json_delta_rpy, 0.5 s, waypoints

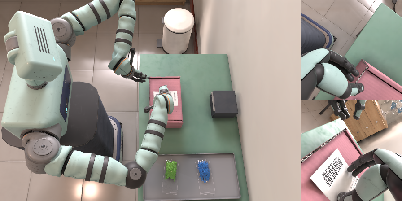R 504 68 101, 18 3 -98, 1 100 3, 41, tips 9 12 104, 17 65 106, 4 66 105. L 411 156 134, 85 -4 -52, 51 -20 84, 14, tips 13 -26 104, 18 -52 105, 3 -52 105. Camera 421 -373 1152, 1 38 -93, 100 -2 1

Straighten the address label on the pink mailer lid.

{"right": {"position": {"x": -27.7, "y": 0.8, "z": -3.0}, "rotation": {"roll": 0.1, "pitch": 0.2, "yaw": 0.1}, "grip": 0.51, "thumb": {"thumb_x": 4.5, "thumb_y": -0.1, "thumb_z": 0.0}, "index": {"index_x": 0.3, "index_y": -0.3, "index_z": 0.1}, "middle": {"middle_x": 0.0, "middle_y": -0.2, "middle_z": 0.0}}, "left": {"position": {"x": -2.3, "y": 42.1, "z": 3.3}, "rotation": {"roll": 0.2, "pitch": 0.0, "yaw": 0.2}, "grip": 0.16, "thumb": {"thumb_x": 0.1, "thumb_y": -0.6, "thumb_z": 0.0}, "index": {"index_x": 0.2, "index_y": 0.0, "index_z": 0.1}, "middle": {"middle_x": 0.7, "middle_y": 0.0, "middle_z": 0.0}}}
